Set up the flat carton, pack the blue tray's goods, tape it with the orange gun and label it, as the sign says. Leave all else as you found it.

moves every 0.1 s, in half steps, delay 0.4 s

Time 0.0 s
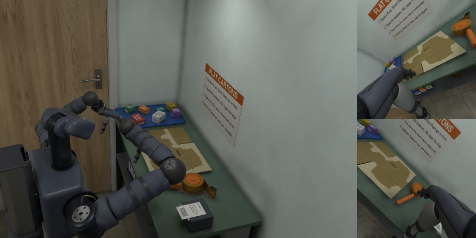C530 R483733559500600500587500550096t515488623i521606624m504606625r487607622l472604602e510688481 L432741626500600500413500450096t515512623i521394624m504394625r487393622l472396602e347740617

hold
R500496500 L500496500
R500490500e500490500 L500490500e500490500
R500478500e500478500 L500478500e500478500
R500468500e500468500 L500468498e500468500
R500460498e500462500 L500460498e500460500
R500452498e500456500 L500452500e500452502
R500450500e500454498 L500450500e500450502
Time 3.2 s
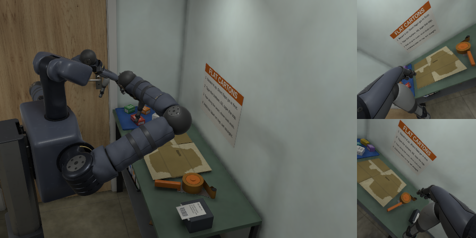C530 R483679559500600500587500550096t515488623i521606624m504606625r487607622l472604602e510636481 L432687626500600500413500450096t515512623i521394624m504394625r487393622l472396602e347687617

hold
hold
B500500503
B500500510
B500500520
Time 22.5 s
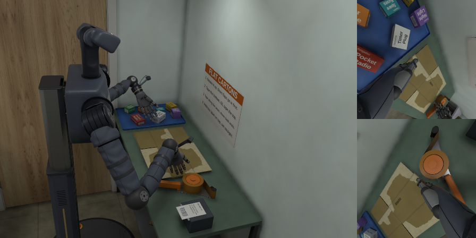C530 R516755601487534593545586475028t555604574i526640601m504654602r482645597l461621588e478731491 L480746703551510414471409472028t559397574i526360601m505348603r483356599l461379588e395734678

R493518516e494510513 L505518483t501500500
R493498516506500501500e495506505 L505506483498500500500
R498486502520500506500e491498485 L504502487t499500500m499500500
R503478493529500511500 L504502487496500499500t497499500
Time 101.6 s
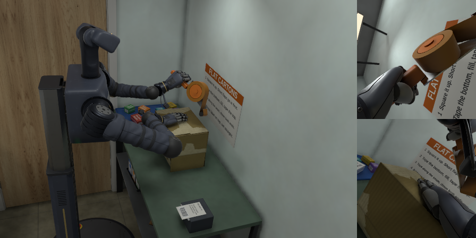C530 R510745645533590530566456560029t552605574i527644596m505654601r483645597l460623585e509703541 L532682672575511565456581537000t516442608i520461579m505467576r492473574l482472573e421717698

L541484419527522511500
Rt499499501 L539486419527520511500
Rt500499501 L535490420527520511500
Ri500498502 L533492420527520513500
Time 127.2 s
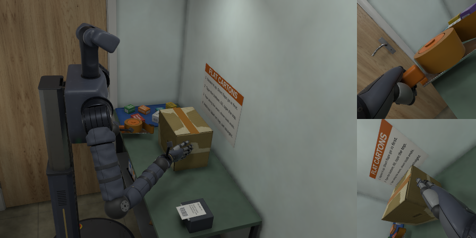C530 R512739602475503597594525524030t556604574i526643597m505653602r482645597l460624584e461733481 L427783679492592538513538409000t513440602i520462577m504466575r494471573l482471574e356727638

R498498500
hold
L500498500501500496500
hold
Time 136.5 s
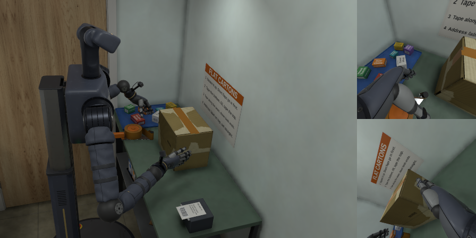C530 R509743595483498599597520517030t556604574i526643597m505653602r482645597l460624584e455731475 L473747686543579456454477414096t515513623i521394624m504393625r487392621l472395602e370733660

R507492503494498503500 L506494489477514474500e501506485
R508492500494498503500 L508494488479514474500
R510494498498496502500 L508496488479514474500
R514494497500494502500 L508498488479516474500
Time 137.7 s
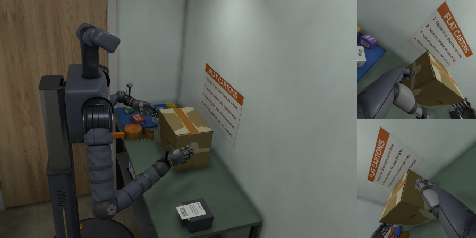C530 R513739594478503598595525520030t556604574i526643597m505653602r482645597l460624584e449736481 L479742678550515415417483448096t515513623i521394624m504393625r487392621l472395602e375738652

L498500500500500500500
hold
hold
Lt518489503i501493497m500497500
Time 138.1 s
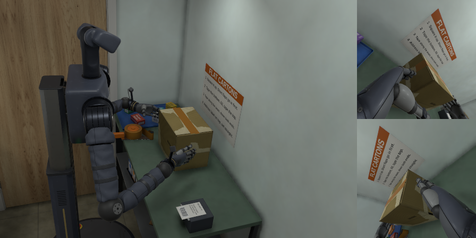C530 R515739593475503597594525524030t556604574i526643597m505653602r482645597l460624584e455733478 L483743679544501410411493456096t515513623i521394624m504393625r487392621l472395602e385742653

Lt547463498i502481490m500484497r499493497l499499499
Lt560432481i504473483m500471491r498480491l496493495
Lt540412460i505471477m500463482r497474486l491487489
Lt499417454m501475486r496473482l490486487
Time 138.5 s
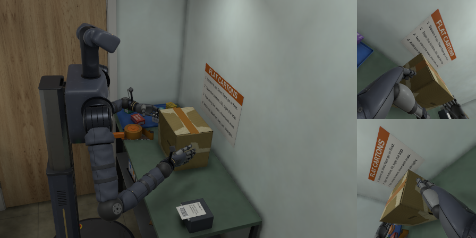C530 R515739593475503597594525524030t556604574i526643597m505653602r482645597l460624584e455733478 L483743679544501410411493456096t515513623i521394624m504393625r487392621l472395602e385742653

Lt481446468m501486489r497485489l493492491
Lt480475485i501496496m500492492r498490491l496495495
Lt491492494r499495494l498496496
Lt494497500m500496496
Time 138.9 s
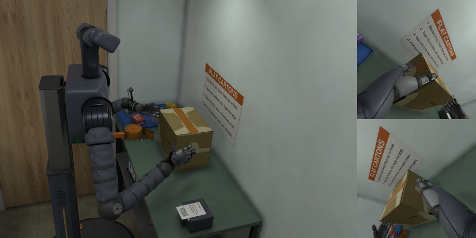C530 R515739593475503597594525524030t556604574i526643597m505653602r482645597l460624584e455733478 L483743679545501410411493456061t580437598i526363604m504359613r485370611l466386595e385742653

Lt507507505i499505505m500501501r500499498
Lt519533522i497515514m500512510r501505505l501500500
Lt510564539i495524520m500529519r503515514l504506507
Lt476588544i495531521m500535519r504523517l507510511
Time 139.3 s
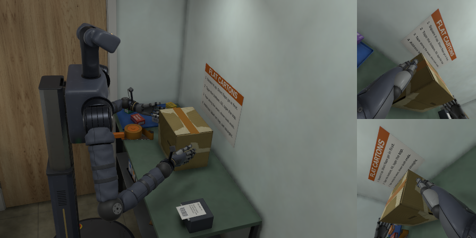C530 R515739593475503597594525523030t556604574i526643597m505653602r482645597l460624584e455733478 L483743679545501410411493456031t558398575i527356597m504348603r482356599l460377586e385742653

Lt442585530m500527512r504525516l510515514
Lt451556511i499515507m500518505r502516509l507511509
Lt469528499m500511502r501514506
Lt489511497i500502501r501510504l502504503
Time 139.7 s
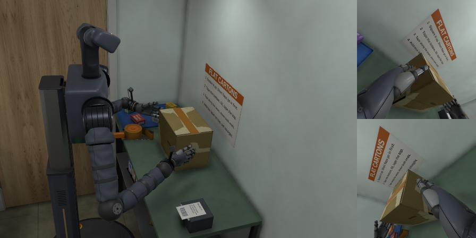C530 R515739593475503597594525523030t556604574i526643597m505653602r482645597l460624584e455733478 L483743679545501410411493456053t575439603i523374613m504367617r484365607l462380589e385742653

Lt493505498
Lr500503501
Ll501501501
L498496502t500491502i500504502m500505500r500504500l500504502
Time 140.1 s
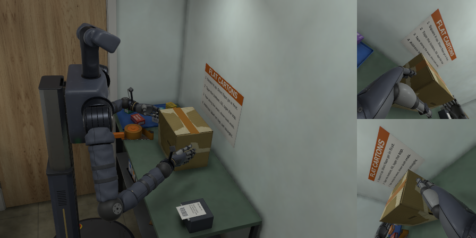C530 R515739593475503597594525523030t556604574i526643597m505653602r482645597l460624584e455733478 L483743679545501410411493456096t520509624i521394624m504391625r487388620l470393600e385742653

R500496502498498498500 L496474511503498504500t500489502i500511501m500512500r500511500l500509505
R502492502493496495500 L492454522506494509500t500487503i500504501m500502500r500505500l500504502
R503486504486494491500 L489472525510490518500t500497500m500501500l500499500
R501482504479492488500 L490504520515486526500i500499500m499500500r500503500l501503501
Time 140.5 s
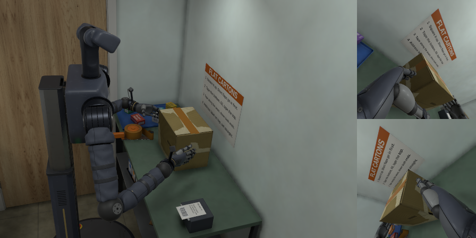C530 R515739593475503597594525523030t556604574i526643597m505653602r482645597l460624584e455733478 L483743679545501410411493456096t515512623i521394624m504393625r487393622l472395602e385742653

R502478508477490486500 L491518516518484529500t500489501i499509501m500506500l500502501
R502476508475490487500 L493518516518484529500t500500499i500503500m500502500r500502500
R500474510475490485500 L494518513518484529500i500503500m500504500r500502500
R498472513475490485500 L498518511520482529500t500495500i500501500r500501500
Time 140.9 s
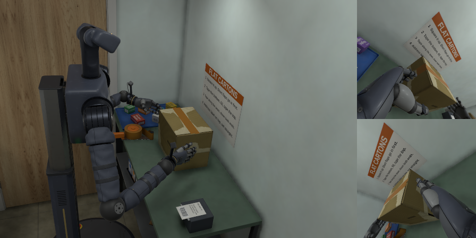C530 R515737594472512595594522525030t556604574i526643597m505653602r482645597l460624584e457733478 L481738683549511413414487450087t515501625i521399625m504399626r487400622l472401605e381740657

R495470515477490484500 L498516509520482529500t500503500i500501500
R491468518477492484500 L497514507519484527500e485488509
R490468520477492484500 L499516504521484526500i500499499e493492505
R490468522476492482500 L500516502522484528500e497494507
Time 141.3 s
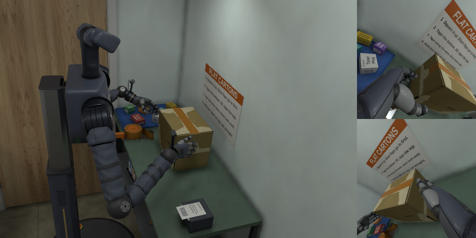C530 R515733595468532589594517528030t556604574i526643597m505653602r482645597l460624584e463732480 L480743687554533423425477438080t515499624i521405626m504403626r488404622l472404607e374735660

R487466527476492482500 L500514500521484526500
R481464530476492482500 L500514500523484526500
R480464532476494482500 L500514498523482526500
R480466534478494482500 L499514496523482526500
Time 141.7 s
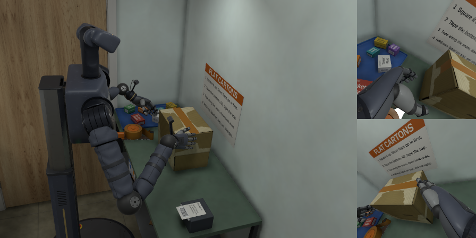C530 R514727599467551580594511532030t556604574i526643597m505653602r482645597l460624584e471731485 L479747688554555436439473425081t515501625i521405626m504405626r488404622l472404607e370732661

R477466539478494480500 L497514493523484526500
R474468544478496480500 L496514489525484524500
R470472547478496480500 L491514487525482524500
R468476547480496480500 L489514486525482524500
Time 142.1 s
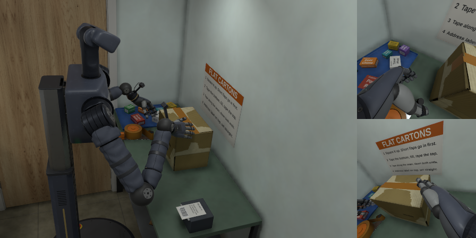C530 R510720605472568568594504535030t556604574i526643597m505653602r482645597l460624584e483729495 L479751689548575454455476414081t515501625i521405625m504405626r488404622l472404607e371732662

R469482549481496477500 L485514485525482524500
R469488549481494477500 L480516480527482521500
R469500549481494475500 L469518476527482521500
R470512547483494475500e516476560 L460518473527480521500
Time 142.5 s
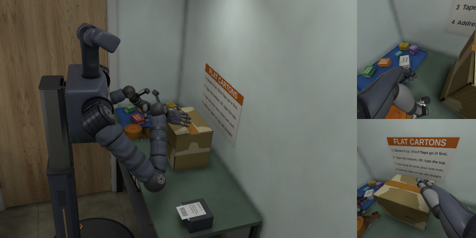C530 R505714614481582554593496538030t556604574i526643597m505653602r482645597l460624584e494725511 L477754687538589475470486406081t515501625i521405625m504405626r488404622l472404607e376735661

R474524544485494474500e509482547 L445522470524480520500
R477532541487492476500e504488540 L432526466524480520500
R481540538487490476500 L416526467524480518500e448482461
R484548534489490474500 L406526467519482515500e432468462
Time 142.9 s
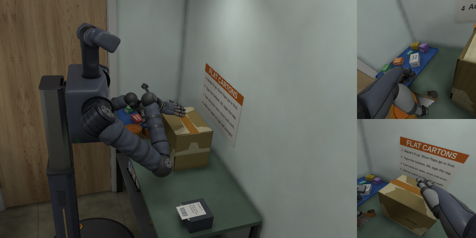C530 R498713624495591542589485542030t556604574i526643597m505653602r482645597l460624584e500720528 L471758683525597497485501401081t515501625i521405625m504405626r488404622l472404607e379739656

R487556529491490473500 L399528471515486513500e421454462
R490562524491490475500 L397530473512488512500e418444465
R496568519491488475500 L398528477508490509500e419434473
R499570516491488477500 L405526482505492507500e427432480
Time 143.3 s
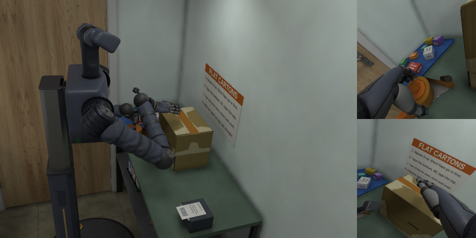C530 R495721633510594532583474550030t556604574i526643597m505653602r482645597l460624584e501717538 L455764677510598517499517402081t515501625i521405625m504405626r488404622l472404607e372737648

R500564508495492485500 L441516489
R498552502 L479506496
R500542500
R502532500
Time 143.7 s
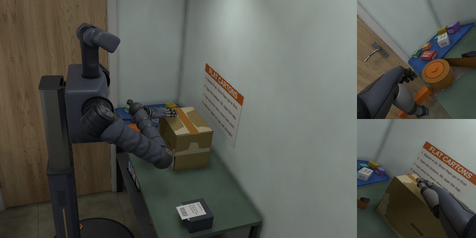C530 R494735637526593527572462559030t556604574i526643597m505653602r482645597l460624584e500718539 L433770672502597525505525403081t515501625i521405625m504405626r488404622l472404607e354725640

R500522498
Rm500498502l500499501
Ri501497504
Rr500497504
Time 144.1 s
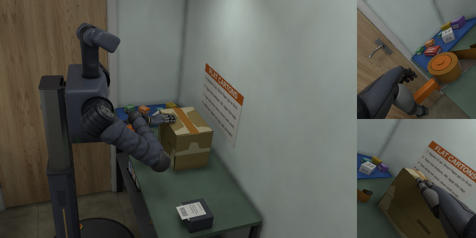C530 R494744638531591527568459560031t556604574i526645595m504655599r482646596l460624584e498721538 L427771671500597526506526404081t515501625i521405625m504405626r488404622l472404607e349719639

Ri501496505r500496504l499499500
Ri501497504m499497504l499499501
Ri501496504m499497505r500496505l500497503 L502500502
Ri501496505m499496505r500496505
Rm500495507r501495506
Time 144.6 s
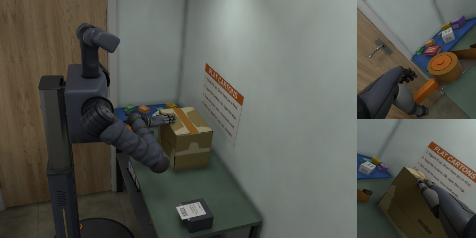C530 R494745638532590528568457560033t556604574i527646593m505656598r482648594l460625583e497722537 L427771671500597526506526404081t515501625i521405625m504405626r488404622l472404607e349719639

Ri500493507m500494507r501494507l500497503
Ri500493507m500493508r501494507l500497503
Rm500495506r500494507l500497503
Ri500494506m499495506r500494506l500497503
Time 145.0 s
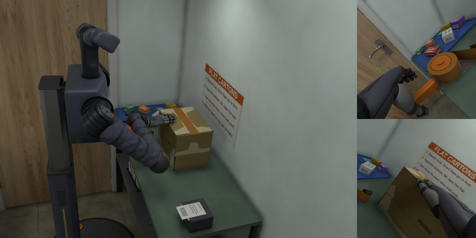C530 R494745638532590529568457560032t556604574i527646594m504656598r482647594l460624584e497722537 L428771671500597526506526404081t515501625i521405625m504405626r488404622l472404607e349720639

Ri500494507m499495506l500497503 L501508504t500496500i500506501m500505500r500504500l500504502
Ri500493507m499494507l500497504 L502538512t500489500i500513501m500512500r500511500l500511502
Rm499493507r500495506 L502566520i500512500r500511500l500511502
Ri500494506r500494506 L502574522t500490500i500509500m500512500r500511500e514516509
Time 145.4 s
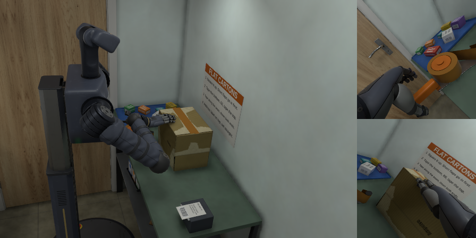C530 R494745638533590529567456560030t556604574i527644596m505654601r482645597l460622585e497722537 L427771671500597526506526404081t515501625i521405625m504405626r488404622l472404607e349720639

Ri500494507m499493507r501495505l500499501 L502568520t500492500i500503500m500505500r500505500l500505500e516516511
Ri500494507m499495505l499500500 L501558518t500498500i500504500m500504500r500505500e514514509
Ri500494506l500500499 L501548518t500498500e514512508
Ri500495505r500495505 L501534518i500502499m500502499e510508508
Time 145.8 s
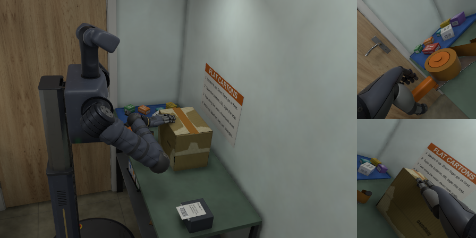C530 R494745638533590529567456560030t556604574i527643597m504654602r482644598l460621587e497722537 L427779673500597526506526404062t515493625i521416626m504415626r488414622l472414609e350721639

Rl500501500 L501522516t500489499i500505499m500504499e507506507
Rl500499501 L502512508t500498500i500502500m500501500e505504505
Rr501495506l500501500 L500504502t500491499i500505500m500502500
Lt500504500i500498500m500498500
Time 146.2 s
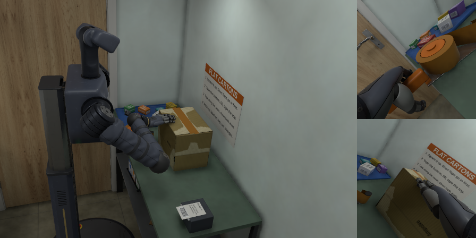C530 R494744638533590529567456560029t556604574i527643597m504653602r482644598l460622586e497722537 L428792677500597526506526404051t515487625i521421626m504421626r488420622l472419609e353724641

hold
Ri500495505l500501499 Lt499512500i500507500m500508500r500509500l500508500
Rr500495505l500501498 Lt497517501i502506501m499506502r497506502l499511501
Li502513498m500512497r498513497l499512500
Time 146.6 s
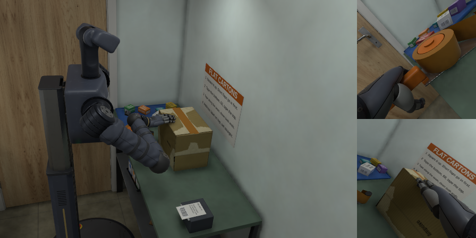C530 R494745638533590529567456560030t556604574i527643597m504653602r482644598l460622586e497722537 L427795679500597526506526404043t515482624i521424625m504423625r488421622l472419609e354725643

Ri500495506 Lt498512500i501513497m501512496r500512497l500512499
Rl500499500 Lt499509499i500513497m501512496r501512497l501511499
Rl500501499 Lt499506499i499512496m501511495r502511496l502511498
Li499512495m500511494r501511495l503510497
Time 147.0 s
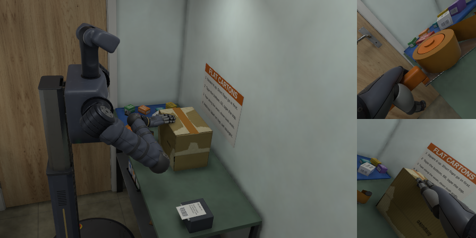C530 R494745638533590529567456560030t556604574i527643597m504653602r482645598l460623585e497722537 L427795679500597526506526404047t514491625i521429625m504428626r487427622l472425609e354725643

Li499511495m500511494r502511495l504510497
Ri500495505l499502496 Li499511494m500510493r501510494l504509496
Rl499502497 Li498510494m500510493r501510494l504509496
Rr501496505l500501498 Li498510493m500509492r501510493l503509495
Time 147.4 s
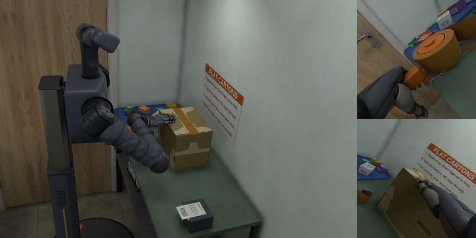C530 R494745638533590529567456560030t556604574i527643597m504653602r482645598l460622587e497722537 L427795679500597526506526404047t512504625i522444622m505441621r487441619l472440608e354725643

Li497509493m500509492r502509493l503508495
Li498506494m500508491r501509492l503508494
Rr500496504l500500499 Li500502497m501506493r501506493l502504496
Rr500495505 Li501502497m501507491r501508491l503507493
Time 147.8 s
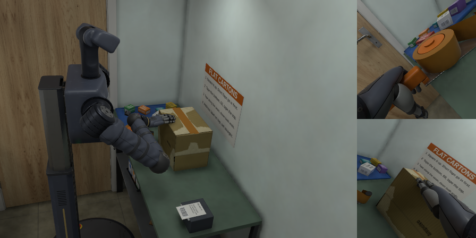C530 R494745638533590529567456560030t556604574i527643597m504654602r482645598l460623585e497722537 L427795679500597526506526404034t511505624i521458615m505455612r488454611l477452604e354725643

Li501502496m500506491r501507491l503507493
Rm499494506 Li500502496m500506491r501507491l503507493
Li500502496m500505491r501506491l504506492
Rl499501498 Li500501496m500503492r501505491l504504493
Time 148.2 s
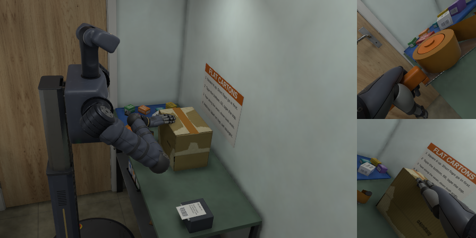C530 R494745638533590529567456560030t556604574i527643597m504654601r483645598l460623586e497722537 L427795679500597526506526404025t511505624i518467607m505465602r490465602l479461597e354725643

Rl499501497 Li500501496m500501494r500504492l504503494
Rm499494507r500496504l499501497 Li500501497m500500496r500502494l503501495
Rl499501497 Li500501496m500499496r500501495l503500496
Rl499502496 Li500501496m500499496r500500496l503500496
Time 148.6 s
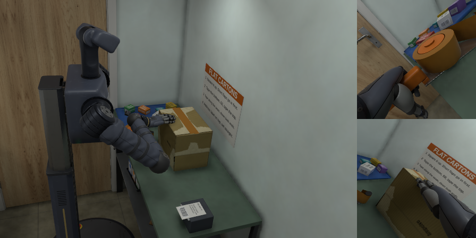C530 R494745638533590529567456560030t556604574i527643597m504653602r482645598l461622587e497722537 L427795679500597526506526404020t511506624i519469603m505472591r492473592l481470589e354725643

Rl499502495 Lm500499496r500499496l504500495
Rl499503494 Li500500496m500499496r499499496l504501494
Rl499504493 Lm500498497r499499497l504501494
Rl500502497 Lt502492500i500499497m500497498r499497499l502497499
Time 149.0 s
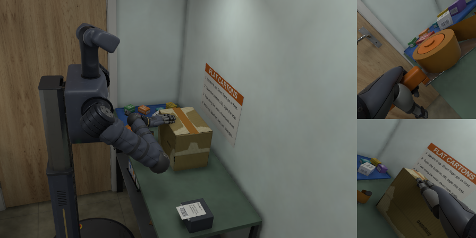C530 R494745638533590529567456560030t556604574i527643597m504654602r482645598l460622586e497722537 L427795679500597526506526404019t511505624i519470597m505473583r492477583l482473581e354725643

Lt503484501i500500496m500498497r499499497l503500496
Lt504472502i500500496m500499496r499499497l502500496
Rl500501498 Lt502475502i500500496r499499496l502501495
Rl500501499 Lt503472499i500500496m500499497r499499496l502500496
Ri500496505 Lt504469492i500500496l503499496
Rm500493507 Lt505469491i500501495r499499496l503499496
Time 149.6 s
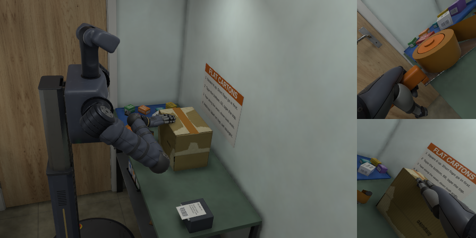C530 R494745638533590529567456560030t556604574i527643597m504654602r482645597l460623585e497722537 L427795679500597526506526404013t513498625i519470591m505470579r492475577l482472577e354725643

Rl500501498 Lt505470489i500502494r499499496
Lt504472487i499502493
Lt504473486i499503492
Rl500501498 Lt503473484i499504492
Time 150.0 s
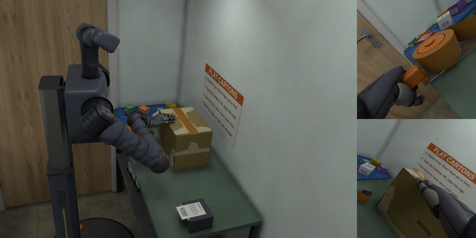C530 R494745638533590529567456560030t556604574i527644597m504654602r482645597l460623585e497722537 L428795679501597526506526404000t516472626i519468588m505469578r492474575l481473574e354725642

Rr501496505l500501499
hold
Lt496481493i500503492m501499495r500498497l502499497
Rm499493507l499502497 Lt498479489m501500494r500499496l503500495
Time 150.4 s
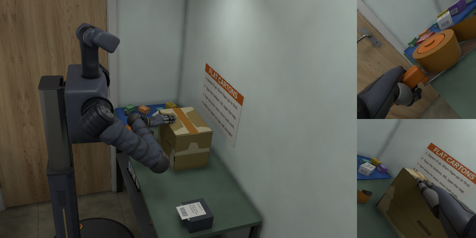C530 R494745638533590529567456560030t556604574i527644597m504654602r482645597l460623586e497722537 L428795679501597526506526404000t519455619i520464584m505468577r492474574l481472574e354724642

Rr500496504 Li500503492
Ri500496504 Li500503492
Lm501502494
Rm499493508r500496505 Lt500483490i500502492l502500496
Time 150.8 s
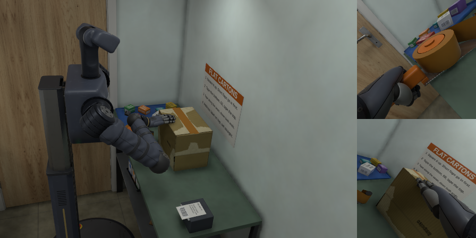C530 R494745638533590529567456560030t556604574i527644597m505654602r483645597l460623585e497722537 L427795679501597526506526404000t519449615i520463582m505467577r492474574l481472574e354724642

L502500502500498502500
hold
Rm499492508r500497503
Ri500495505r500497504
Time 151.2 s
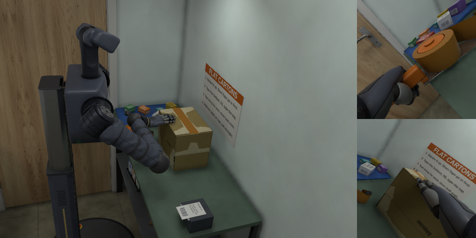C530 R494745638533590529567456560030t556604574i527644596m504654601r482645597l460624584e497722537 L427795679501597526506526404000t516446613i520462579m505466577r492473574l482472573e354724642

Rr500497503l500501499
hold
Rr500496504
L500494502
Rr500495505 L502472502
Rm499492509 L507448503
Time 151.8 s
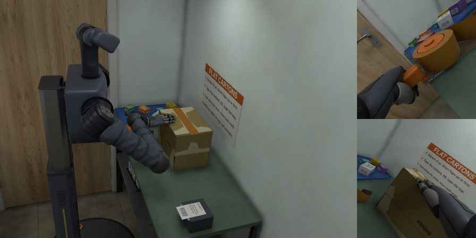C530 R494745638533590529567456560030t556604574i527644596m504654601r482646597l460624584e497722537 L428795679500596526507526404000t515445612i520462578m505466576r492473574l481472573e354725642

L518434507
Ri500495506 L524436508e503500514
Rm499492508 L519462504
Rm499493507 L509486502
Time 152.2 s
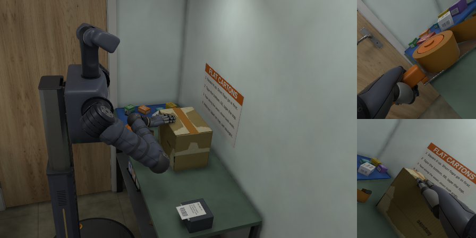C530 R494745639533590529567456560030t556604574i527643596m504654601r482645597l460625583e497722537 L427793679500597526507526404000t515445612i520462579m505466576r492473574l481472573e353724642

Ri500495505
Rm499492508
L507494507501502496500
L527476533506506491500r500499496
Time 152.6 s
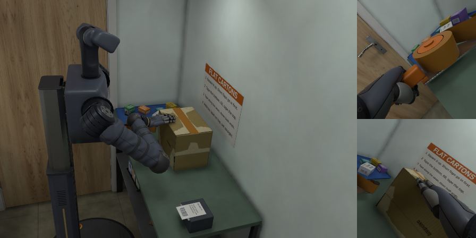C530 R494745639533590529567456560030t556604574i527643597m504654602r482645597l460625583e497722537 L431781680499597526507526404000t515445612i520462579m505466576r492473574l481472573e354724644

L548456560513512483500
L558446570515514481500e512496551
L560444568515514483500e515496556
Rm500492508 L561442563515514483500e519496553
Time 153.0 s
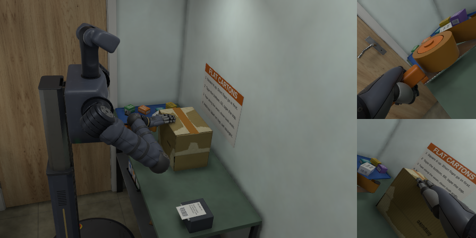C530 R494745638533590529567456560030t556604574i527643597m504653602r482645597l460625583e497722537 L432780681500597526506526404000t515445612i520462579m505466576r492473574l481472573e354724645

L565442561517516484500e520498551
L568440556517518484500e524498550
Rr501496504 L567438552516518487500e526496550
Ri500496505 L570436545516518489500e530494549
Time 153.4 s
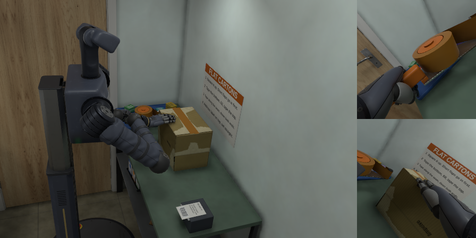C530 R494745639533590529567456560029t556604574i527643597m504653602r482645598l460625583e497722537 L445769696514593535500536407000t515445612i520462579m505466576r492473573l481472573e357724655

L573434539518520488500e532494551
Rr500496505 L575434530518522488500e534492550
L576432524518524490500e536490550
Ri500496504 L578432515519524492500e540488549
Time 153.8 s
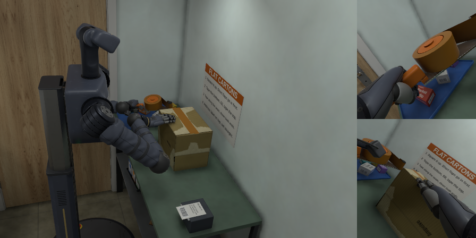C530 R494745639533590529567456560029t556604574i527643597m504653602r482644598l460625583e497722537 L459756709527586543491547412000t515445612i520462579m505466576r492473573l481472573e362724666

L579432507519526494500
L579432497522528496500
L579434485522528496500
Rm499493508 L577436475522530496500e545484540
